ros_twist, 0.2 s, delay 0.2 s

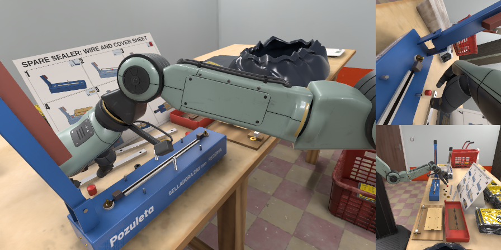R 47 730 49, 34 40 -85, -75 66 1, 19, tips 20 30 148, 20 83 150, 8 52 89, -14 49 80. Base. Camera -239 406 352, 83 28 -48, 27 -96 -9

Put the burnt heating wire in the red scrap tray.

twist: {linear: {x: 0.024, y: -0.029, z: 0.083}, angular: {x: -0.34, y: 0.38, z: -0.44}}
gripper: {position: 0.019}
thumb: {thumb_x: 0.000, thumb_y: 0.000, thumb_z: 0.000}
index: {index_x: 0.000, index_y: 0.000, index_z: 0.000}
middle: {middle_x: 0.000, middle_y: 0.000, middle_z: 0.000}
ring: {ring_x: 0.000, ring_y: 0.000, ring_z: 0.000}
cmd_vel: {linear: {x: 0.000, y: 0.000}, angular: {z: 0.00}}
